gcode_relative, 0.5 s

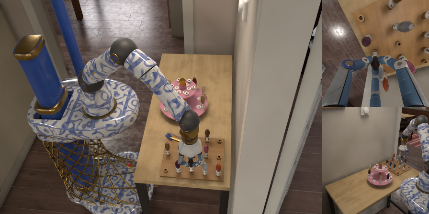R 503 -252 911, 0 0 -100, 77 64 0, 14, tips 0 -15 146, 13 8 146, -13 7 146. Base. Camera 601 -1028 2070, -16 67 -73, 99 15 -9

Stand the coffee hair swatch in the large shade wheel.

G91 G1 X-27.0 Y71.9 Z58.1 A0.0 B-0.1 C1.7 S0.1
